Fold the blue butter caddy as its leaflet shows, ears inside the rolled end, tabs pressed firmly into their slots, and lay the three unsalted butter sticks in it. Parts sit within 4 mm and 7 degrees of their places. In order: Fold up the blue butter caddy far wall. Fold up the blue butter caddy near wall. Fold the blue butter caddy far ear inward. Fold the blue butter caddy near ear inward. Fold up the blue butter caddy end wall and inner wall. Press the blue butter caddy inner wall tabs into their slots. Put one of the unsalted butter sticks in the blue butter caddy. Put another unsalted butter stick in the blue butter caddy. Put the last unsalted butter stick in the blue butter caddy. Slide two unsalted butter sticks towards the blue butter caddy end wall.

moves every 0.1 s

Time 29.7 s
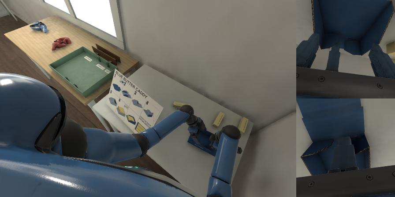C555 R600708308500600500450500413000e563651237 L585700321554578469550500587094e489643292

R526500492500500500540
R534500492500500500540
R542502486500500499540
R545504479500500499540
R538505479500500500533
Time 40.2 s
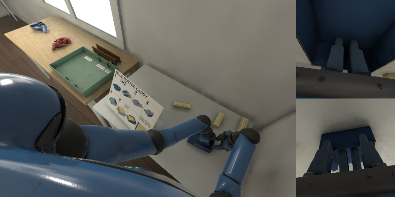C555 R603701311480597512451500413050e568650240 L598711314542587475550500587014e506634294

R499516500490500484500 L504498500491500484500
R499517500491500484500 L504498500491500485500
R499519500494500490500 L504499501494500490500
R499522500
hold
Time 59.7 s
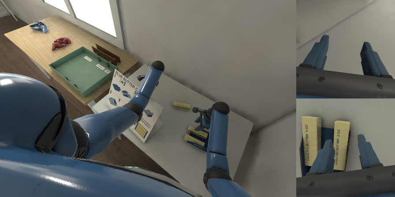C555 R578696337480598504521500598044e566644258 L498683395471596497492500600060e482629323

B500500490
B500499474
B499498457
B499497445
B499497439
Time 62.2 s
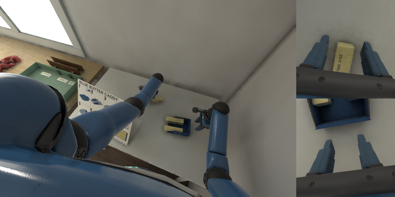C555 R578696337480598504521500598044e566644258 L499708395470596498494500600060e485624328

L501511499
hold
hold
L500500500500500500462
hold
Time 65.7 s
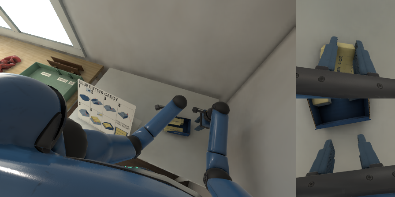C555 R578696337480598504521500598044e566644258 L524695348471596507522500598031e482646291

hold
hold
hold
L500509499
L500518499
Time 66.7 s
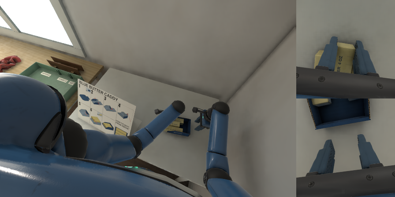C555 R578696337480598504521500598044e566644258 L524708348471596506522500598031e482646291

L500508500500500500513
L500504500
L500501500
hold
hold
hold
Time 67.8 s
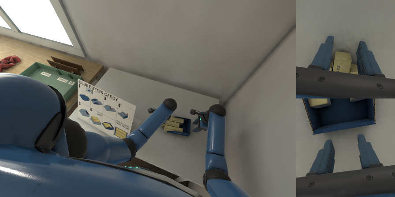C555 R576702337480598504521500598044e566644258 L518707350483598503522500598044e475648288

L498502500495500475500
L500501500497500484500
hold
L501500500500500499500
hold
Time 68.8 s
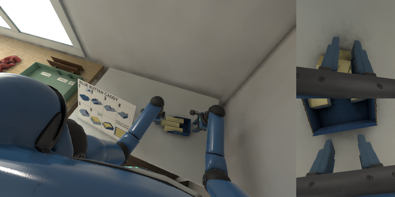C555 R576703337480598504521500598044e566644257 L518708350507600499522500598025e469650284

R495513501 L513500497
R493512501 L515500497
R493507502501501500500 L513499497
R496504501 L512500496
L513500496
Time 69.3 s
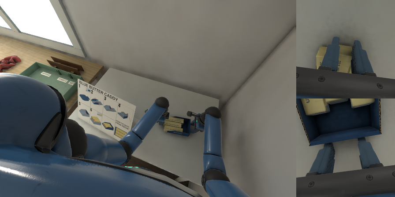C555 R573708337480598505522500598044e564645257 L524708348507600499522500598025e471649286

L513499497
L513499497
L513500497
L512500497
L513500497
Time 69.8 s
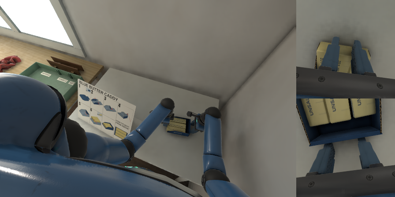C555 R573708337480598505522499598044e564645257 L532708346507600499522500598025e474648287

L512499497
L507499498
hold
L500500500
hold
R500498500 L499499501
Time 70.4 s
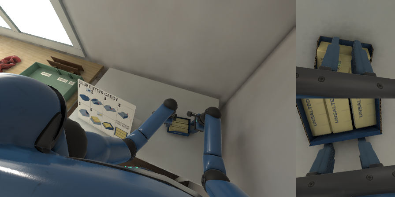C555 R573708337480598505522499598044e564645257 L535708346507600499522500598025e476648288

R506491498 L490495503
R514482497500500500526 L481489504500500500540
R520475496 L478479504500500500540
R524471494 L479469504500500500540
R525471494 L483465504500500500540
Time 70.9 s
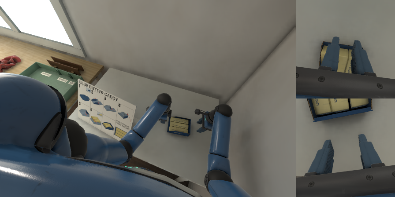C555 R583696335480598505522499598055e567644257 L525697348507600499522499598025e472649286

R523473495 L488466503500500501540
R519479496 L491472502500500501540
R513485497 L494480501499500500540
R507492498 L497490500499500500540
L499497500500500500527
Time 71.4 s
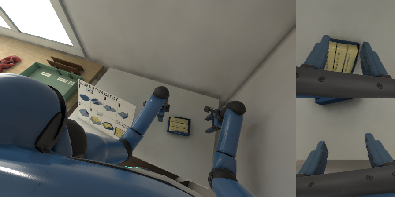C555 R591688333480598505522499598070e571643258 L522686349507600498522500598064e472649288

L499499500
hold
L500500500
hold
hold
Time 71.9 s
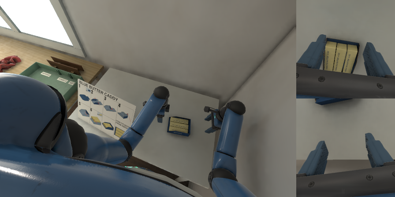C555 R590688333480598505522499598070e571643258 L521686349507600499522500598070e472649287

hold
hold
hold
hold
hold
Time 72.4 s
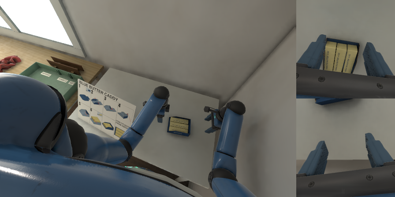C555 R590688333480598505522499598070e571643258 L522686349507600499522500598070e472649288

done
